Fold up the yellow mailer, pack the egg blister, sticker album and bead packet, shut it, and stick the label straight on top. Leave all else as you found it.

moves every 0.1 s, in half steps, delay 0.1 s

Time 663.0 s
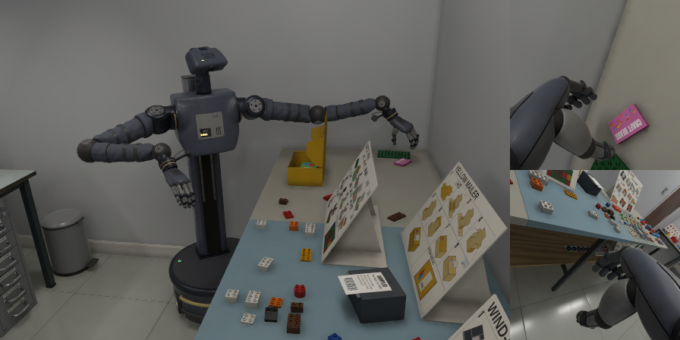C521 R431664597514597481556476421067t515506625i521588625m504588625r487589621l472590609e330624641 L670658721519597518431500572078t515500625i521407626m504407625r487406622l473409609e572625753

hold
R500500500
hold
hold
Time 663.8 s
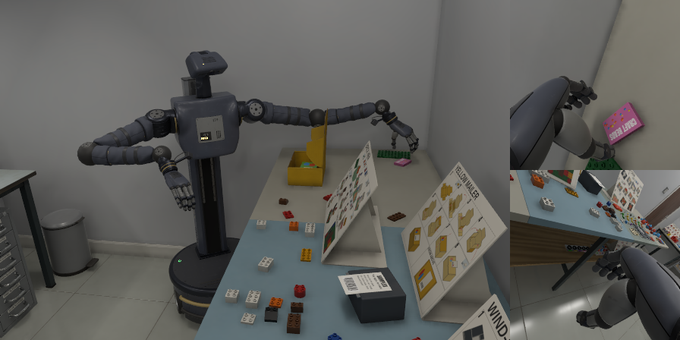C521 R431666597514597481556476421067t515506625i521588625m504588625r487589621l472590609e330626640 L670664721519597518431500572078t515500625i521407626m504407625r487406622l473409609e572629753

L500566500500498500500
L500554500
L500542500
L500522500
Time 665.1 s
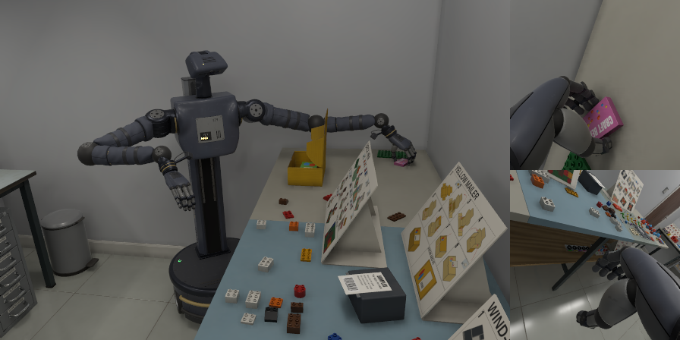C521 R431666597514597481556476421067t515506625i521588625m504588625r487589621l472590609e330626640 L671678721519597518430501572052t515488625i521419625m504423625r487422622l473421610e571636752

Lt500501500m500501500r500503500l500504500
Lt500496499i500502500m500503499r500504500l500504500
Lt501490498i500505499m500505498
Lt501485498i500507499
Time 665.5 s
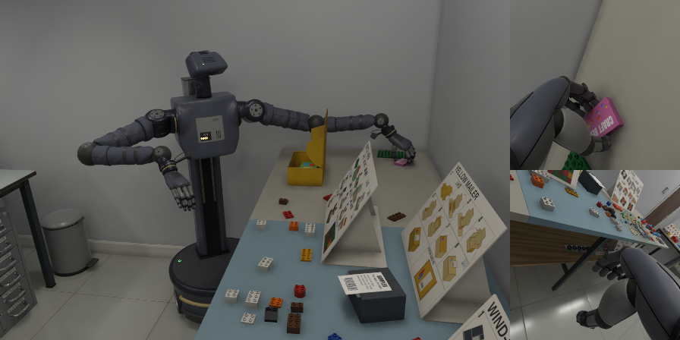C521 R431666597514597481556476421067t515506625i521588625m504588625r487589621l472590609e330626640 L671678721519597518430501572048t515486625i521423625m504424626r487427622l473425609e571636752

Lt500487498m500505499
Lt500486498i500509499m500508499r500503500l500503500
Li500510499
L500502500
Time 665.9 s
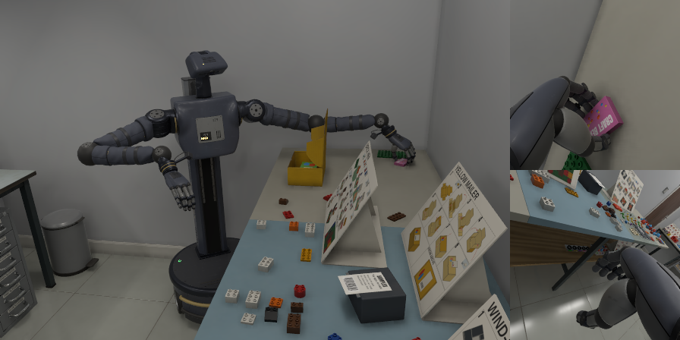C521 R431666597514597481556476421067t515506625i521588625m504588625r487589621l472590609e330626640 L671678721519597518430501572045t516484624i521423625m504424625r487429622l472427609e571636752

L500492500i500509499
L499476503
L501452502
L500436500
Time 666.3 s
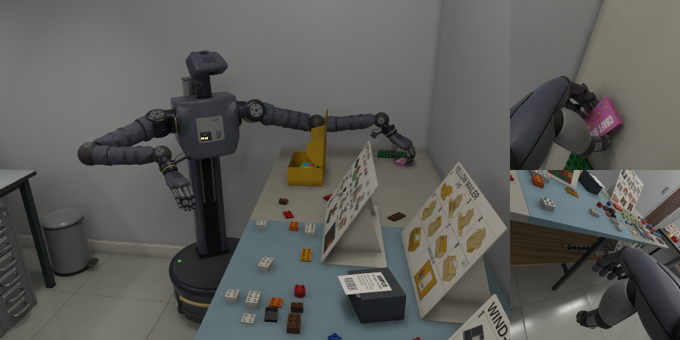C521 R431666597514597481556476421067t515506625i521588625m504588625r487589621l472590609e330626640 L671676721518597518430500572045t516485624i521425625m504425626r487430622l472429609e571635752

L500430500
L498440501t500484497i499510498r500502499l500502500
L500462500
hold
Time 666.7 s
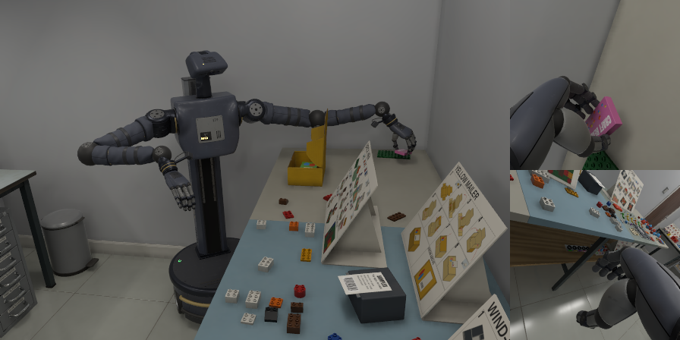C521 R431666597514597481556476421067t515506625i521588625m504588625r487589621l472590609e330626640 L671663721519597518430500572043t515484624i521424625m504428625r487432621l472430609e572629753

hold
hold
hold
L498500501
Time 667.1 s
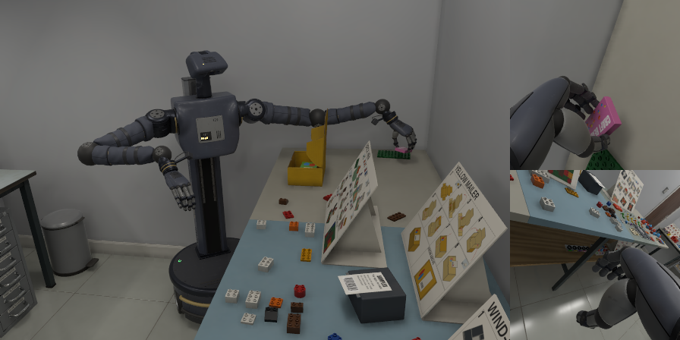C521 R431666597514597481556476421067t515506625i521588625m504588625r487589621l472590609e330626640 L671661721518597518430500572043t514484624i521424625m504427625r487433621l472431609e573628753

hold
hold
L500498500
hold
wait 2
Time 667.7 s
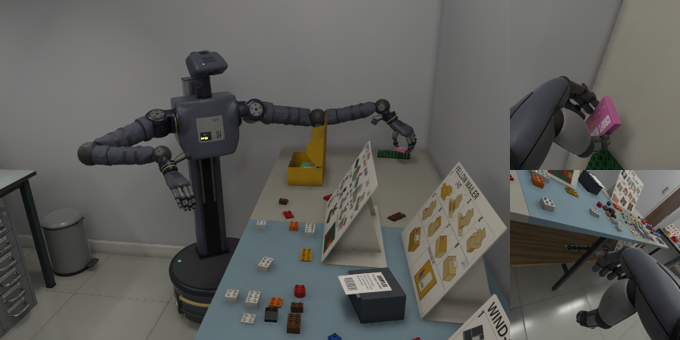C521 R431666597514597481556476421067t515506625i521588625m504588625r487589621l472590609e330626640 L671661721518597518430500572043t514484624i521424625m504427625r487433621l472431609e572629753

R500496500 L500496500t502485498
R500488500e500490500 L500488500e499486503
R500478500e500478500 L500478500e499474503
R498470501e500470500 L498468501e500468500
R498464501e500464500 L498462501e500464500
